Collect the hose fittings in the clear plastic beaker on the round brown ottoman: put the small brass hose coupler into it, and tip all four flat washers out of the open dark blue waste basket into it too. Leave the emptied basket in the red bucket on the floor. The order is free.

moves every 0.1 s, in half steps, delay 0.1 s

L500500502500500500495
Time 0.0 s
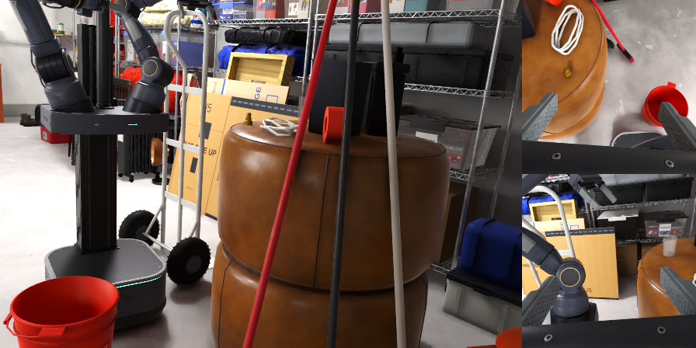C513 R375464647557513581582503442110e287440653 L433458729529574440410500457110e348450778

L505506497496498501500
L516516490492494500484
R500498502 L530534480484490500500
L546550470477484499472
L557562462473480498500
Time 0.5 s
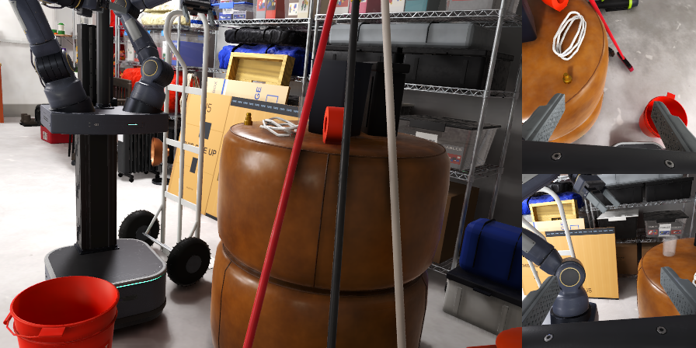C513 R375464647557513581582503442110e287440653 L439465724533568434413495451081e347451778

L564572458472478496487
L564574458476476495500
L564576460478474495488
L565580462482472494500
L563582464488472495500
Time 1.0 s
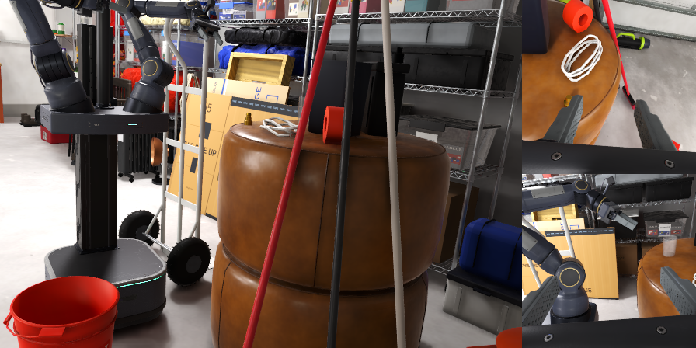C513 R375464647557513581582503442110e287440653 L456484714550552431425486435056e352448778

L561586465497470497500
L557588465501468498500
L554594468508466500500
L549596474513466501500
L544596477515466504500
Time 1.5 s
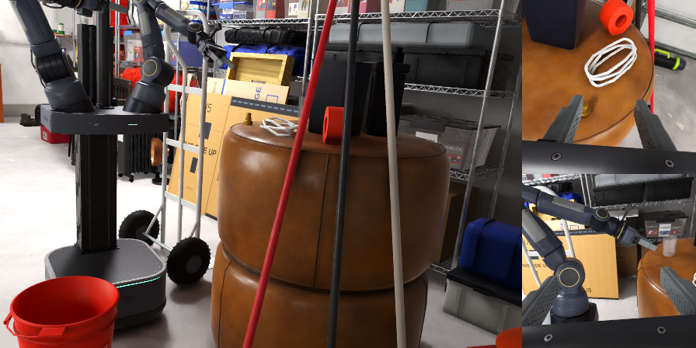C513 R375464647557513581582503442110e287439653 L470507705568553449446489417056e374437773

L536598479516466506500
L529596483516468506500
L520592489514470507500
L512576497512474507500
L504554499508482506500
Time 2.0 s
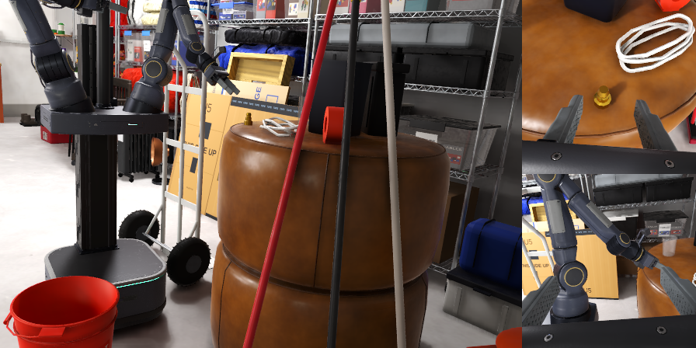C513 R375464647557513581582503442110e287440653 L477531701574563476471498404056e411434759

L500530500505490503500
hold
hold
hold
hold
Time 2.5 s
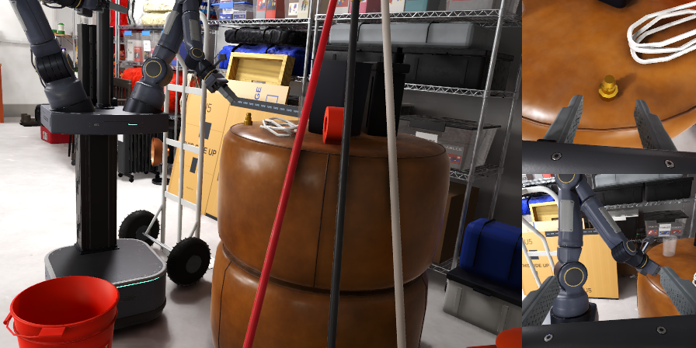C513 R375464647557513581582503442110e287439653 L478535701574564481475500403056e419436758

hold
hold
L499498502
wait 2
L502500501
L512508499
L526520496
L541536492
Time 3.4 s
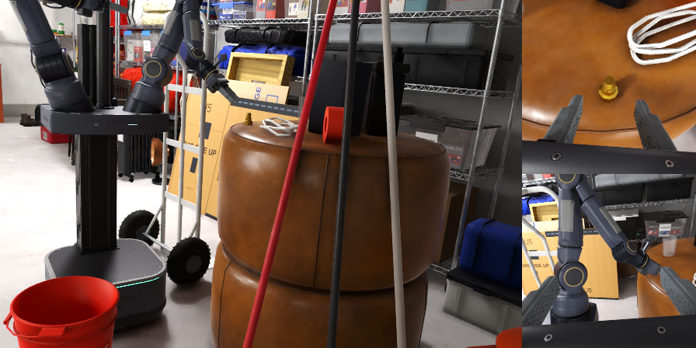C513 R375464647557513581582503442110e287440653 L479536701574564481475500403056e423437757

L551544488
L547540489e577542494
L535530492
L526522496
L521518495
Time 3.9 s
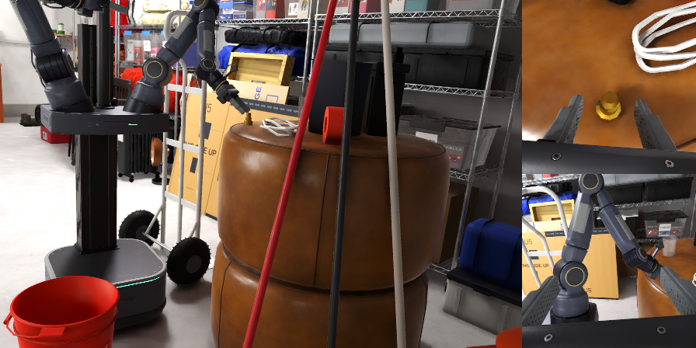C513 R375464647557513581582503442110e287439653 L490546698574565481475500403056e440446755

L514510499
hold
hold
hold
hold
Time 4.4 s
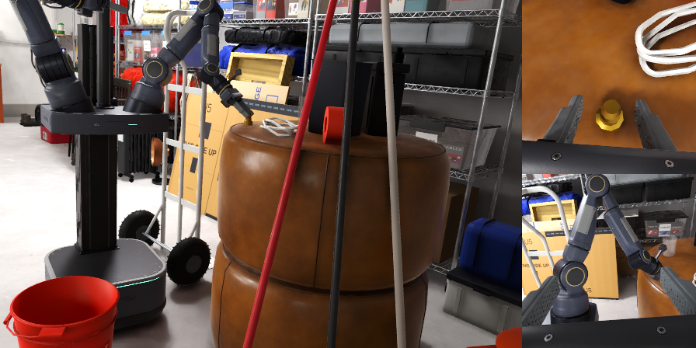C513 R375464647557513581582503442110e287439653 L493548698574564481475500403056e442448755

L498498500
L496498499
hold
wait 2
L499498502500498500460
L499498502500498500460
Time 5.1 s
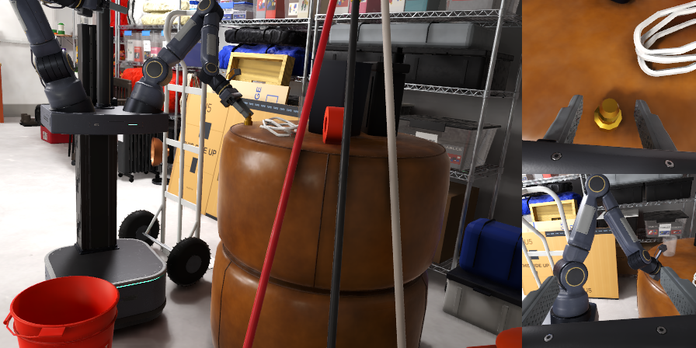C513 R375464647557513581582503442110e287439653 L493548697574564481476500403056e442448755

L500498502500500500460
hold
L499498502500500500460
L498498500500500500470
hold
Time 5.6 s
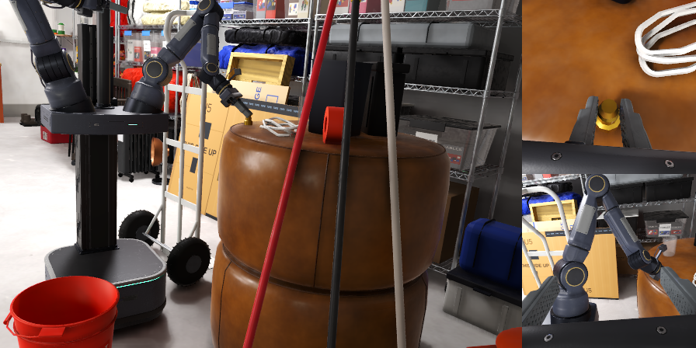C513 R375464647557513581582503442110e287439653 L493548697574565481476500403023e442448755

hold
L499496502
L499482502
L501466504
L516452517501498506500
L537446532501494512500
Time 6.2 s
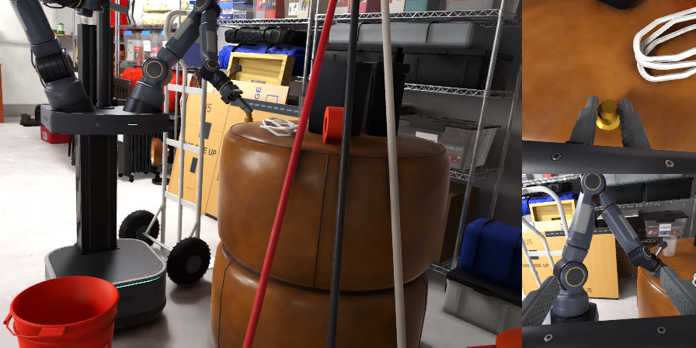C513 R375464647557513581582503442110e287439653 L494543699573566482476500403023e435443756

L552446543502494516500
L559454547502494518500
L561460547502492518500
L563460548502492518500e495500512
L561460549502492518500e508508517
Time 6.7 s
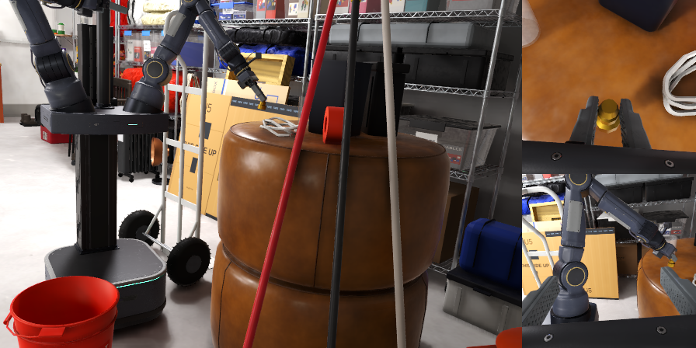C513 R375464647557513581582503442110e287439653 L510531710563577488483499401023e425439759

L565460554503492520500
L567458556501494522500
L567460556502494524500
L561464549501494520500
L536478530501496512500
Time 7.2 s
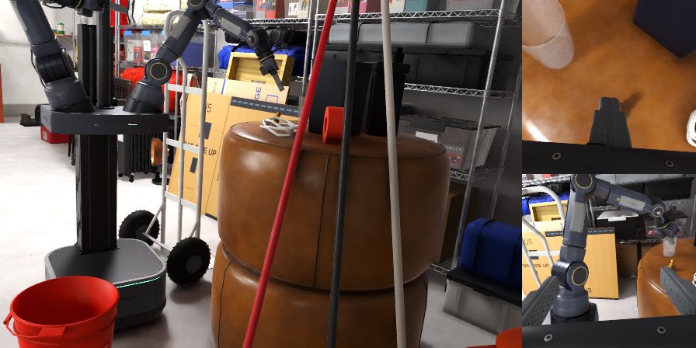C513 R375464647557513581582503442110e287439653 L527521724548588493490497401000e433444763

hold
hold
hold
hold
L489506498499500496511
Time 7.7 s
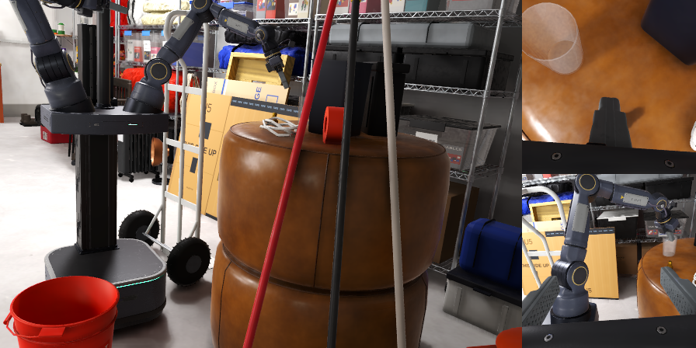C513 R375464647557513581582503442110e287439653 L528520725546588493490497400000e434445763

L478516495500498490536
L463530492502494481500
L454540489502494473540
L452540487500496473540
L456536488499496478538
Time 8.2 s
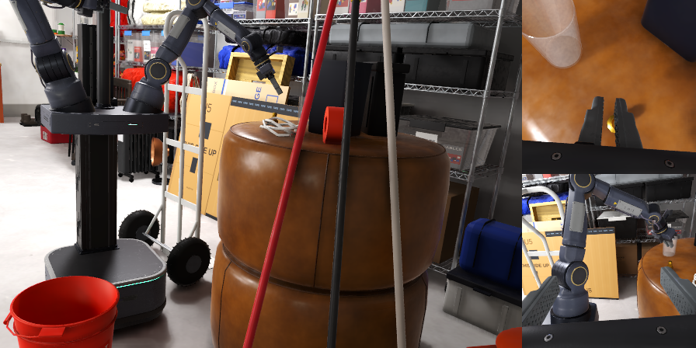C513 R375464647557513581582503442110e287439653 L520528723561579496493500400026e427440760

L458534490499494480500
L458536490499494480500
L458534490499496478500
L462530489499496480500
L470522489500496482500
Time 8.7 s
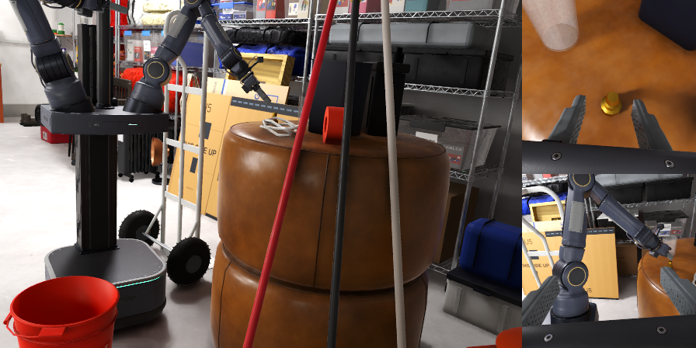C513 R375464647557513581582503442110e287440653 L510537720574567498497500400050e429440758

L482514492499498488500
hold
hold
hold
hold
L509506502
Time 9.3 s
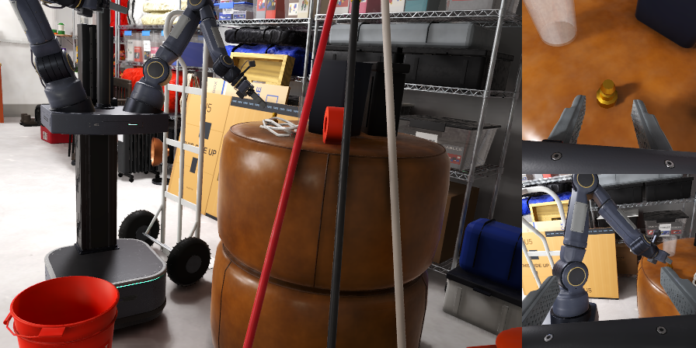C513 R375464647557513581582503442110e287439653 L507539719578563499498500400050e431441758

L519516504
L532526503
L535528502
L533526500
L527522502
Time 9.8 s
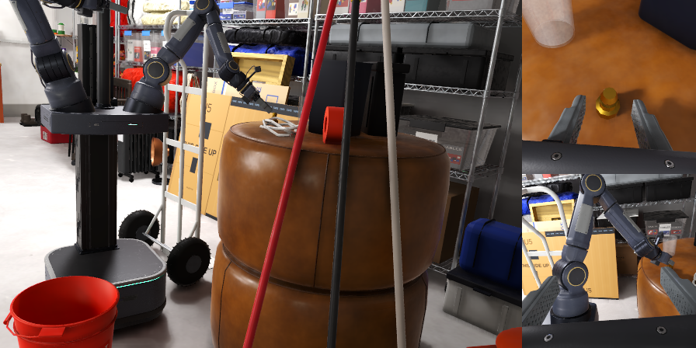C513 R375464647557513581582503442110e287439653 L515546719577563499498500400050e440447758

L523516501
L516514500
L511508502
hold
hold
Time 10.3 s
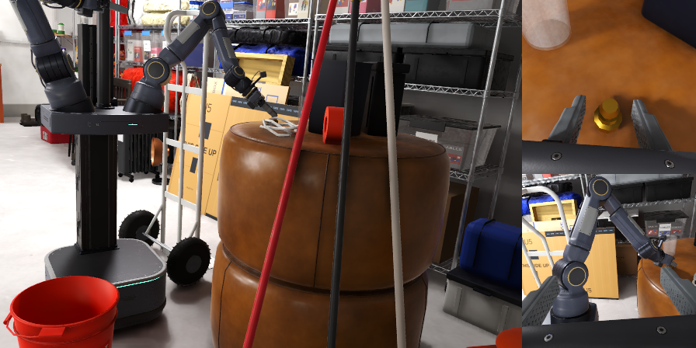C513 R375464647557513581582503442110e287439653 L519549719577563499498500400050e444450758

hold
L498498500500498500460
L498498500500498500460
L498498500500500498460
hold
hold
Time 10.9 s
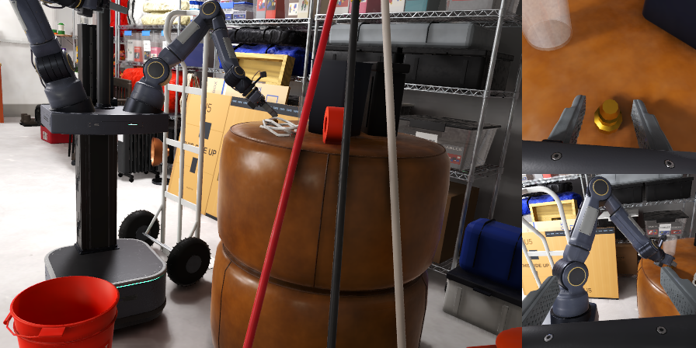C513 R375464647557513581582503442110e287439653 L519549719578563499499500400046e444450758

L498498500500500500461
hold
hold
L498488500
L498470500
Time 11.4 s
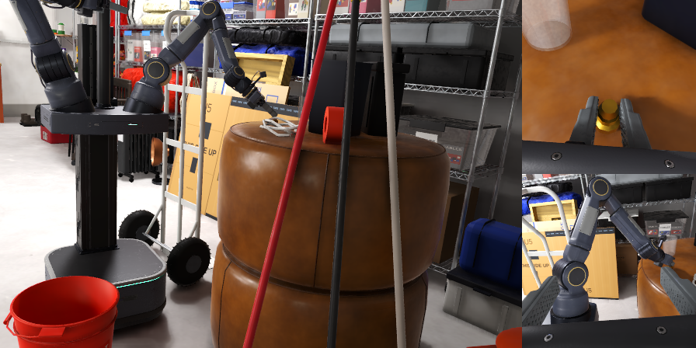C513 R375464647557513581582503442110e287439653 L519548719578563499499500400023e444450758

L506452507501500504500
L519438518501500512500
L529436526500498518500
L536436528498498519500e469482508
L537446526498500519500e488496519
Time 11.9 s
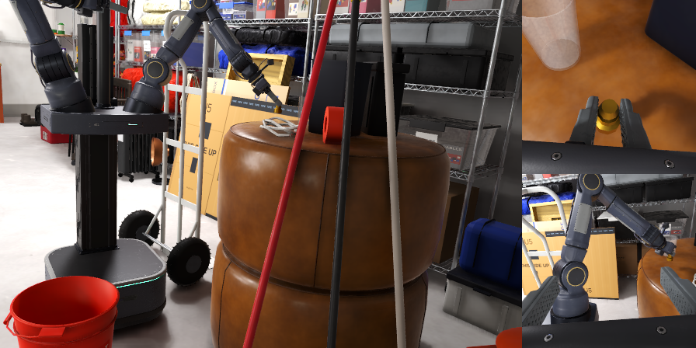C513 R375464647557513581582503442110e287439653 L525534723571571500500500400023e434443758

L538450528500500518500e500506525
L545442534502500524500e512516526
L551434541501498531500e529526526
L558432544500500533500
L560440545499500531500
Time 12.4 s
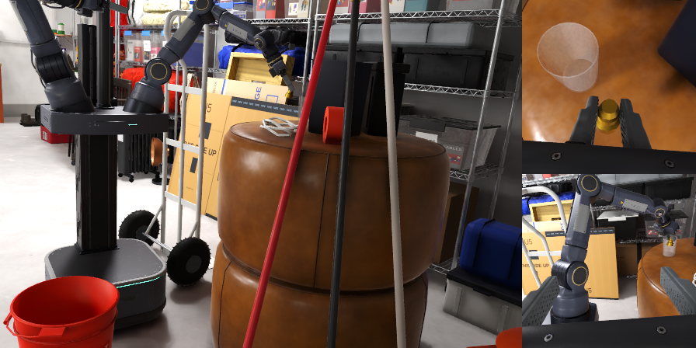C513 R375464647557513581582503442110e287439653 L538519732553585501501500400023e439448764

L553456541498500525500
L538476530500500516500
L518488516500500508500
hold
L499494502
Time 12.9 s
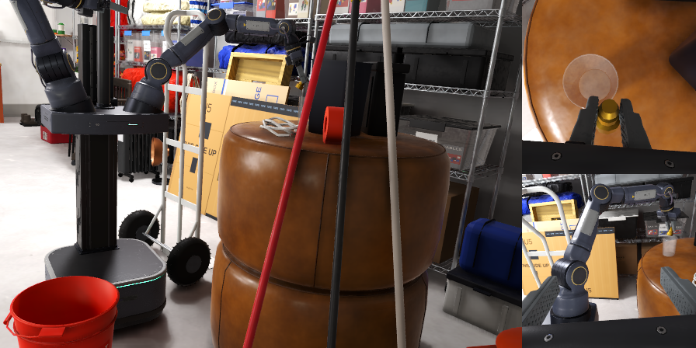C513 R376464647557513581582503442110e287439653 L547513739540592499501499400023e449457765

hold
hold
L511502510501500506500
L525506519500498510500
L538514528501498514500
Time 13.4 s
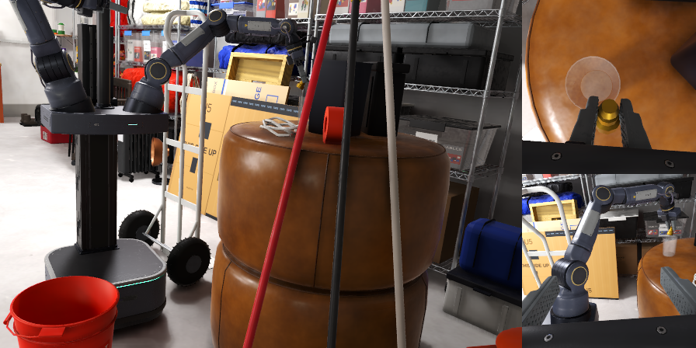C513 R375464647557513581582503442110e287439653 L549514740536593500501500400023e453461763

L543516533500500516500
L533524525501500512500
L518532514501498506500
L504532507500498502500
L497536505
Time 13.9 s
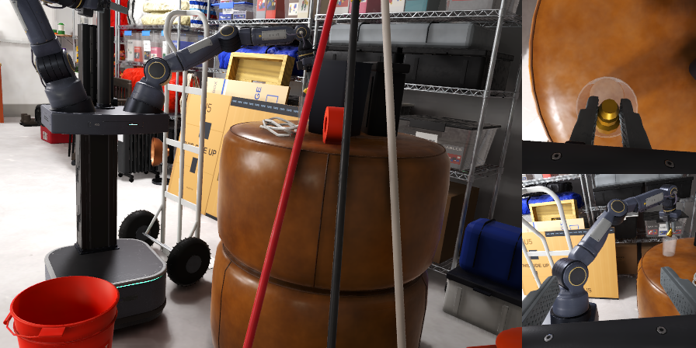C513 R375464647557513581582503442110e287439653 L557521745527596501502500400023e464474758

L497538503
L498538500
L498536500
L498536499
L496538499
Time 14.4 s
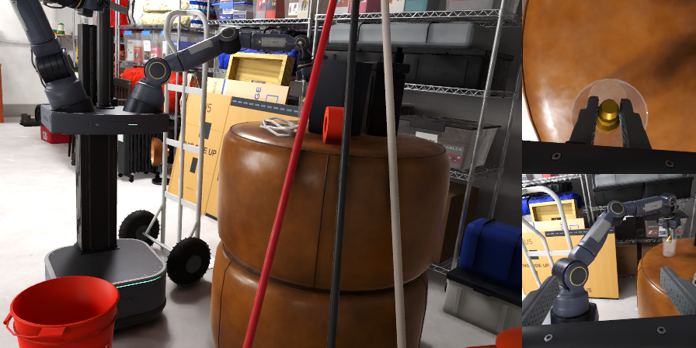C513 R375464647557513581582503442110e287439653 L557531746527596500502500400023e464476761

L496538501
L497538503
L498536500
L498534500
L498530500500502500510
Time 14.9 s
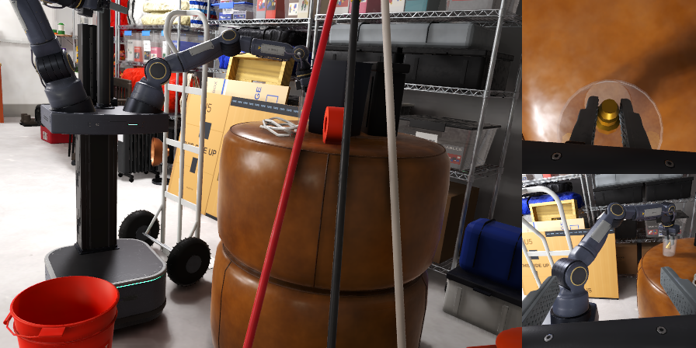C513 R375464647557513581582503442110e287439653 L557542745527596500502500400023e464478763

L496520501500500500507
hold
hold
hold
hold
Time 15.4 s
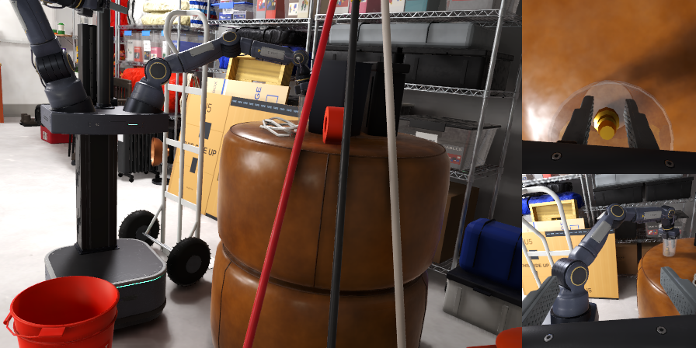C513 R375464647557513581582503442110e287439653 L557545746527596500502500400030e465479764

hold
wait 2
L496480501
L496458501
L498438500
L496430501
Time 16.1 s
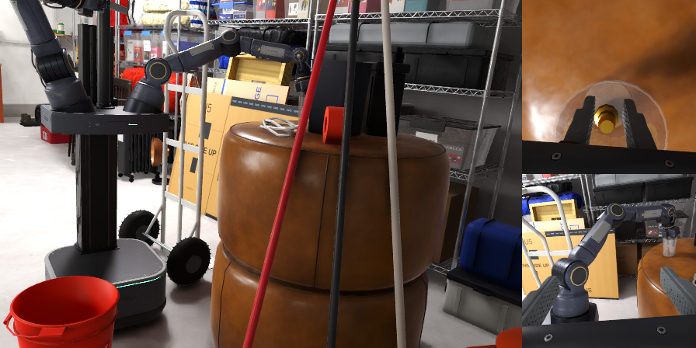C513 R375464647557513581582503442110e287439653 L556540746527596500502500400030e464477763

L496424499
L494424493500504498500
L489426472498510490500
L483426448496518484500
L476424428493524479500
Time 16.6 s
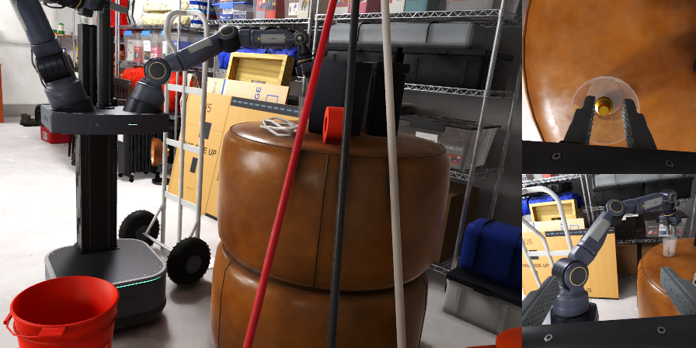C513 R376464647557513581582503442110e287439653 L556521742531595498497499400030e460469761

L474424420492526475508
L473424416492526475500
L475426413492528475514
L475428413492528475500
L474428412492528475505
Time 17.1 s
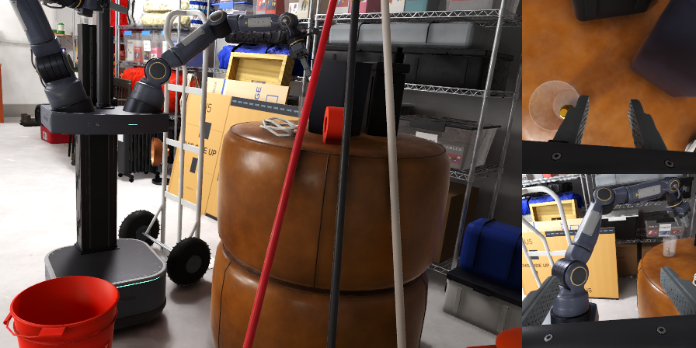C513 R375464647557513581582503442110e287439653 L550502720548586483473496404044e449456763

L476430411492528475500
L480436410492528475500
L482444408492528475500
L485454405492528475500
L491468403492528475500
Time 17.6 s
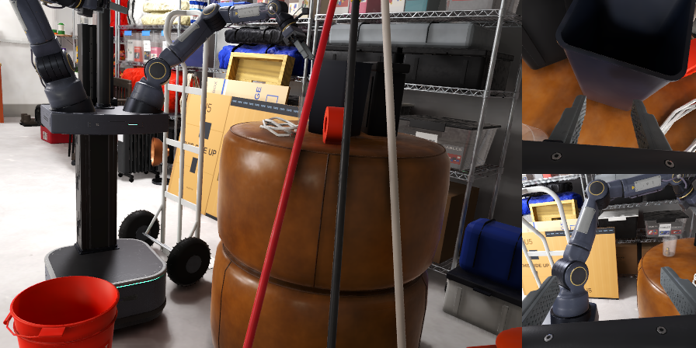C513 R375464647557513581582503442110e287439653 L545486696560572464449499414049e446453761

L496482408493526479500
L501494428494518485500
L502498450495512489500
L501500477496506493500
hold
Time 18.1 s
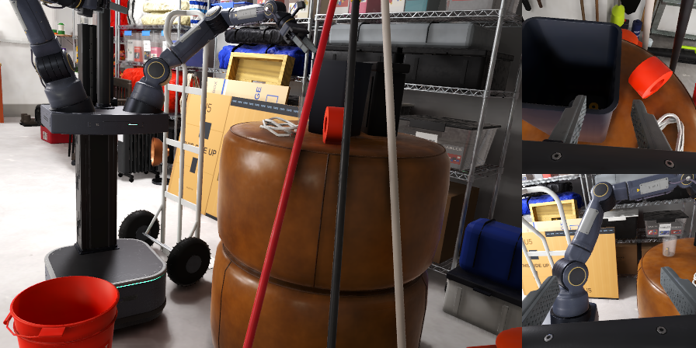C513 R375464647557513581582503442110e287439653 L545483677562561450435503424049e450456758

hold
L496498501
L498500499
L508508492
L522522480
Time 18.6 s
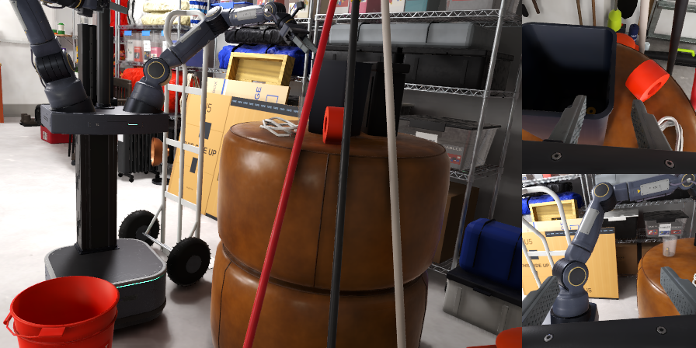C513 R375464647557513581582503442110e287439653 L546484677562560450435504424049e451457757

L535538467
L543544459
L541540463
L532532472
L522522480
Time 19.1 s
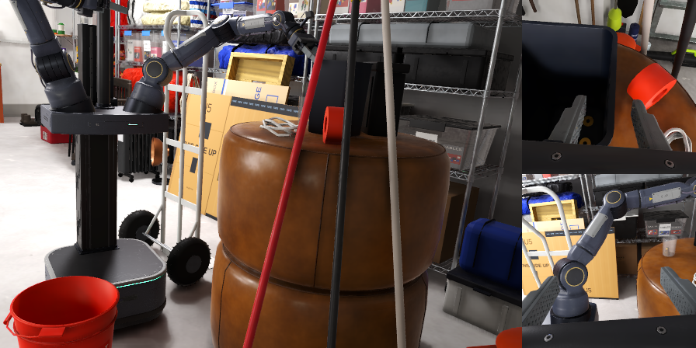C513 R376464647557513581582503442110e287439653 L556493668562560450435503424049e461467748

L519518485
L510508491
L501502498500500500500
hold
hold
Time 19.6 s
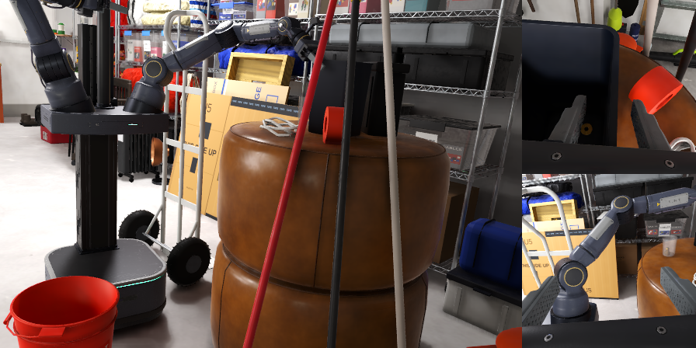C513 R375464647557513581582503442110e287439654 L559497665562560450435503424049e463470745

hold
hold
L498496500500500500460
L496496501500500500460
L496498501500500500460
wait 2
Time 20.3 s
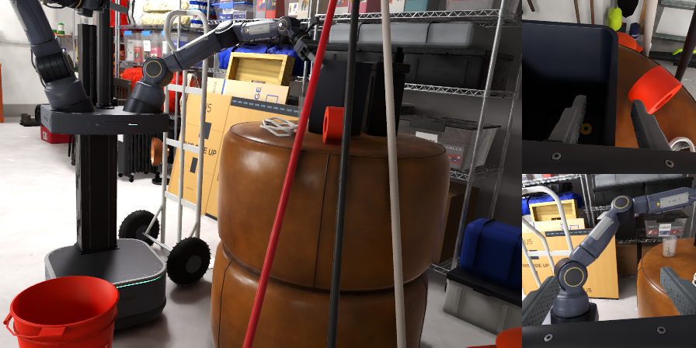C513 R375464647557513581582503442110e287439653 L559497665562560450435503424038e463470745

L499498502500500500462
hold
hold
L496496501
hold
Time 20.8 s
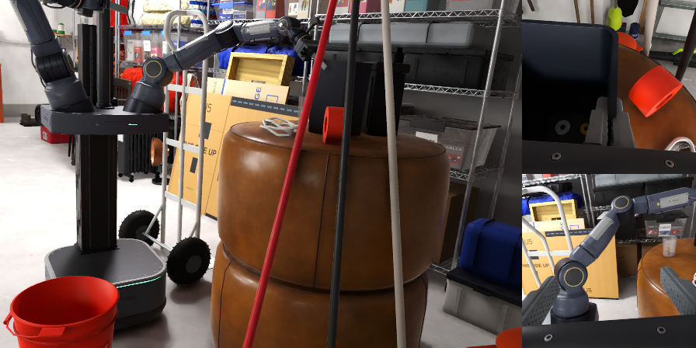C513 R375464647557513581582503442110e287439653 L559497665562560450435503424003e463470745

L492488502
L487472507501500498500
L477454516508502498500
L467444526519502493500
L461440534527502493500
L460442540533504492500
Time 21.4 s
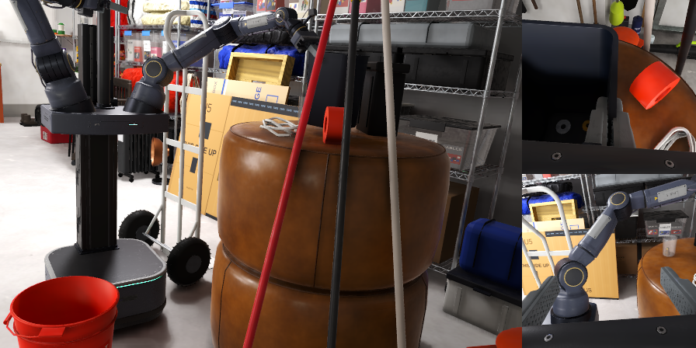C513 R375464647557513581582503442110e287439654 L553488670562566456434512425003e458463746

L464448546533504492500
L467452551535504492500
L473456558537504491500
L478462561537504491500
L485470565535502492500
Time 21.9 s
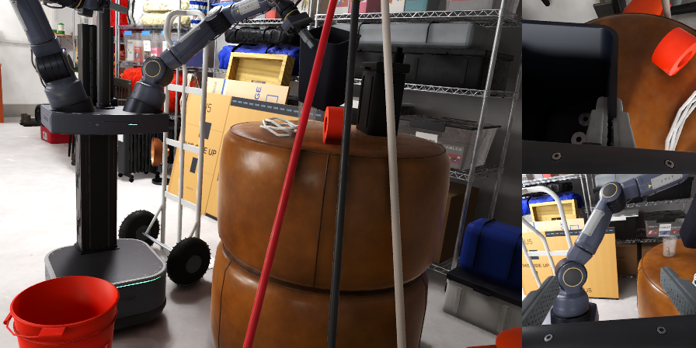C513 R375464647557513581582503442110e287439653 L546477683564573476433536435003e451455747

L488474571537502491500
L492480576537502491500
L495486580537502491500
L496496585537500491500
L499508589537500493500
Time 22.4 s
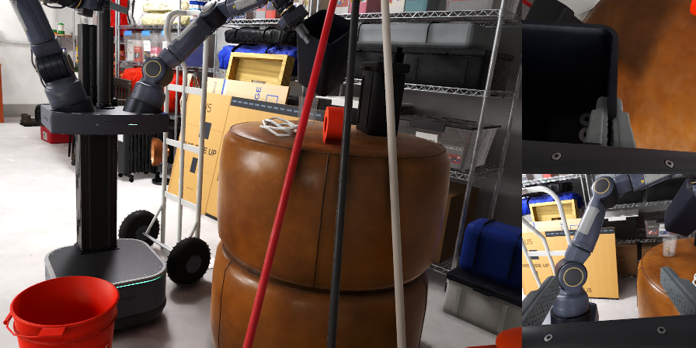C513 R375464647557513581582503442110e287439653 L545474703568574498435558451003e445450751

L498520593538500495500
L495530598538500497500
L489540599537500499500
L487548598535498502500
L487554598535498502500
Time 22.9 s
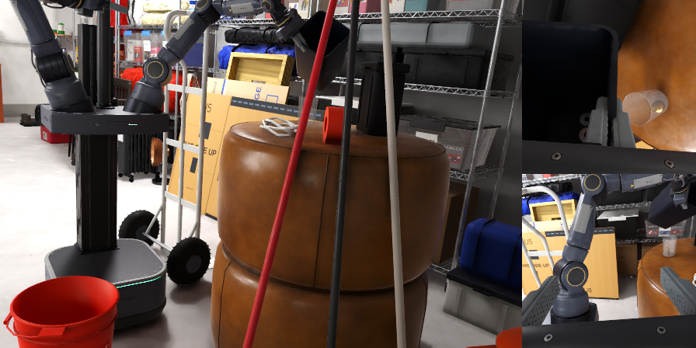C513 R375464647557513581582503442110e287439653 L544484727567571520435570471003e438445758

L487554592533498502500
L486554588532498503500
L484556588530498505500
L487548575526498504500
L489532556521498501500
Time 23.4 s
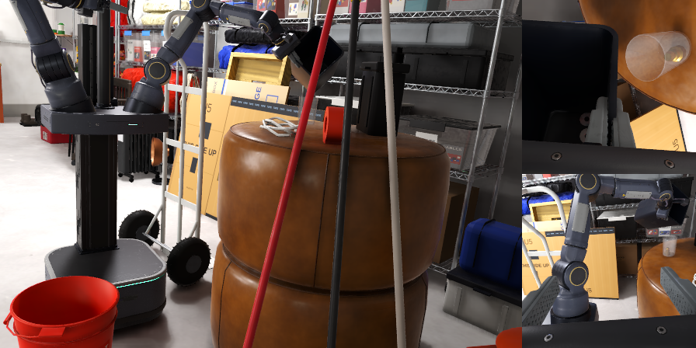C513 R375464647557513581582503442110e287439653 L541499749564568537431571487003e434444761

L492518533515500501500
hold
L497496505
hold
L496494501507500494500
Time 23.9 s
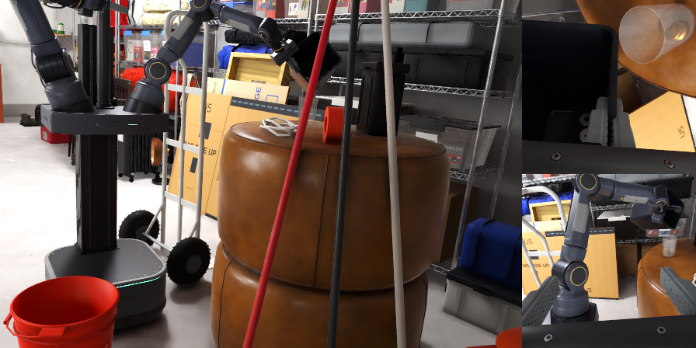C513 R375464647557513581582503442110e287439653 L540502753562567540430571490003e434444761

hold
hold
L498494500505500497500
L499494502
hold
